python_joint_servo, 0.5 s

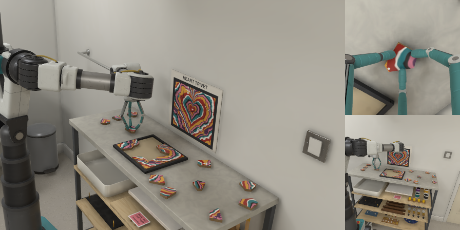R joints 85 47 -95 116 82 -83 71, 528 -166 26, 0 0 -100, 100 -1 0, 35, tips 0 -22 199, 21 12 200, -22 13 200. Torso joints 390. Base. Camera -549 -1445 792, 68 63 -38, 70 -72 6
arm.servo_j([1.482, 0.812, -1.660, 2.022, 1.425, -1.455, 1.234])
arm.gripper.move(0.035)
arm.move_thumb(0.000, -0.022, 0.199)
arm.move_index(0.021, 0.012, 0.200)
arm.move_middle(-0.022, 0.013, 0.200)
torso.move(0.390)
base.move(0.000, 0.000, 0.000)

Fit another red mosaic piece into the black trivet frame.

arm.servo_j([1.517, 0.944, -1.631, 2.088, 1.470, -1.488, 0.963])
arm.gripper.move(0.020)
arm.move_thumb(0.000, -0.011, 0.197)
arm.move_index(0.007, 0.004, 0.196)
arm.move_middle(-0.008, 0.004, 0.196)
